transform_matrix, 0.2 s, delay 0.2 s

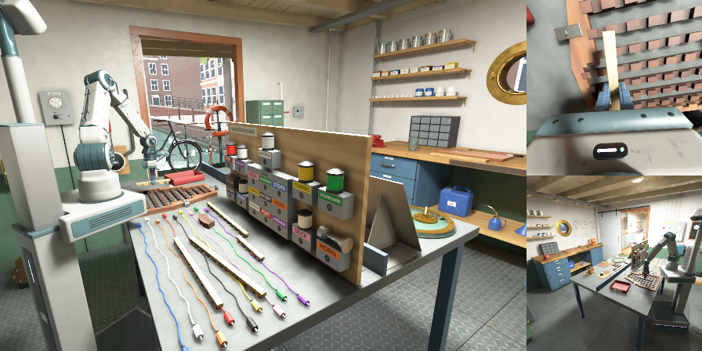R 434 184 949, -1 0 -100, -53 -85 1, 15. Base. Camera -473 -1106 1348, 82 51 -25, 53 -85 -2
matrix: 0.845 -0.534 -0.012 0.434 -0.534 -0.845 -0.004 0.184 -0.008 0.010 -1.000 0.949; gripper: 0.015
base: 0.000 0.000 0.000

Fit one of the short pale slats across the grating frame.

matrix: 0.887 -0.461 -0.008 0.413 -0.461 -0.887 -0.006 0.245 -0.004 0.009 -1.000 0.921; gripper: 0.000
